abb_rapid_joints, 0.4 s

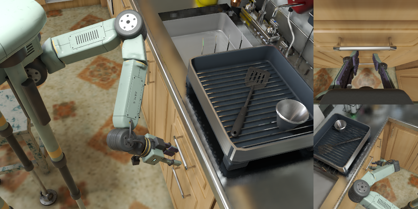R joints 43 108 114 122 127 86 52, 292 -525 32, 50 -52 -70, -72 -70 1, 37. Torso joints 578. Camera -219 -718 931, 58 31 -75, 48 -88 2
MoveAbsJ [43.4,108.0,113.8,122.3,127.2,85.5,52.0], vmax, fine, tool0;
g_MoveTo 37.3;
Set_torso [578.4];

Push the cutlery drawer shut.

MoveAbsJ [43.1,108.2,114.1,121.4,127.3,84.7,53.1], vmax, fine, tool0;
